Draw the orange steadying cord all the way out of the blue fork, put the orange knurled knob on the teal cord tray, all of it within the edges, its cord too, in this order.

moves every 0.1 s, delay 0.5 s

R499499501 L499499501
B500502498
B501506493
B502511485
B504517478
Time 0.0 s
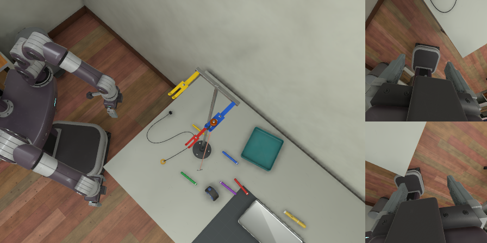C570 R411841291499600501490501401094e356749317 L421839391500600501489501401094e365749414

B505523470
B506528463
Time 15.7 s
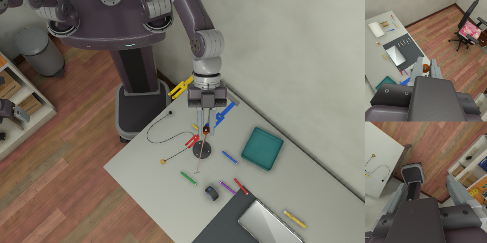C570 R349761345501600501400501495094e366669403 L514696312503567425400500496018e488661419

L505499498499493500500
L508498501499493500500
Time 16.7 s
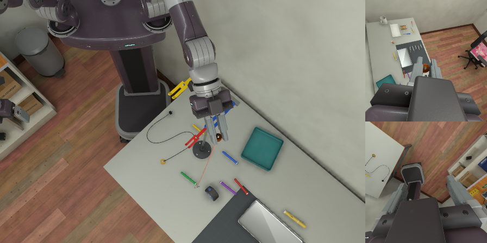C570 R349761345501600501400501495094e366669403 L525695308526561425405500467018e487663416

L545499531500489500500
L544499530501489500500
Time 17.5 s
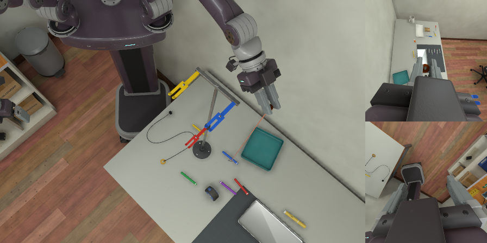C570 R349761345501600501400501495094e366669403 L562695330545562436418499442018e495662423

L534502520500492499500
L531505518500494499500
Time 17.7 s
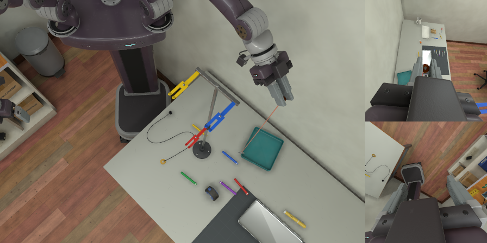C570 R349761345501600501400501495094e366669403 L569695335549562438422500438018e498662424

L528511516500495500500
L525517515500495500500
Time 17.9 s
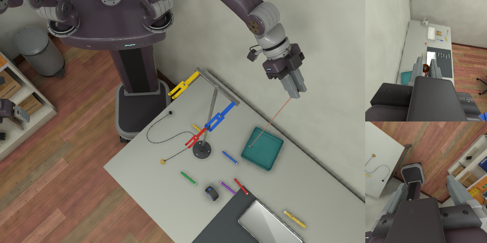C570 R349761345501600501400501495094e366669403 L581695342554562443427499431018e502663424

L521520513500495499500
L517523511500496499500
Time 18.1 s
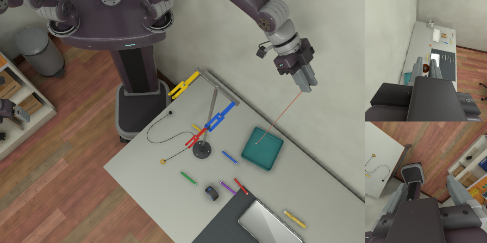C570 R349761345501600501400501495094e366669403 L590695347558562446432500427018e505665424

L509523506
L502524503
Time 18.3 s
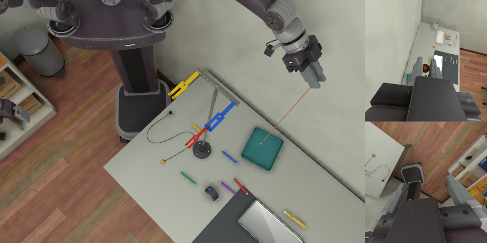C570 R349761345501600501400501495094e366669402 L596697350560562449435500424018e508666424

L498520502
L498518502
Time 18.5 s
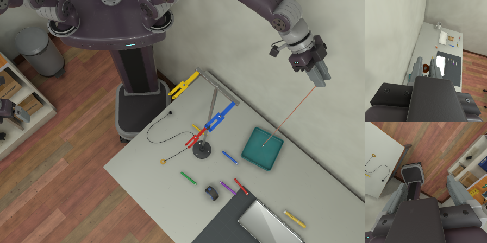C570 R349761345501600501400501495094e366669403 L602701353561562451438500422018e512668424

L498513502
L499509502
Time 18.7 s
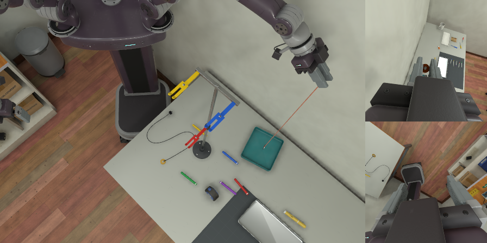C570 R349761345501600501400501495094e366669402 L605707354563562453440500420018e514670423

hold
hold
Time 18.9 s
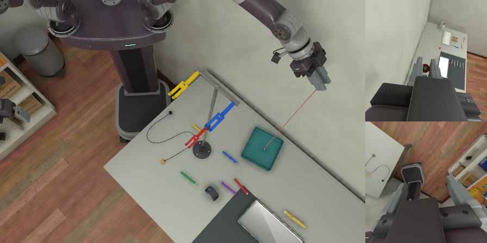C570 R349761345501600501400501495094e366669402 L606712354563562453440500420018e514670423

hold
hold
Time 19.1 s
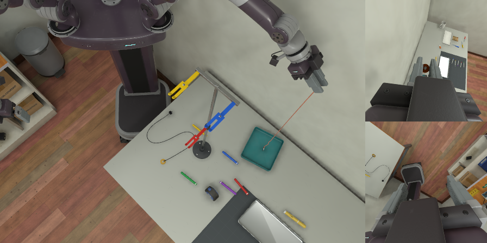C570 R349761345501600501400501495094e366669403 L606716355563562453440500420018e514671423

L498499501
L498498501
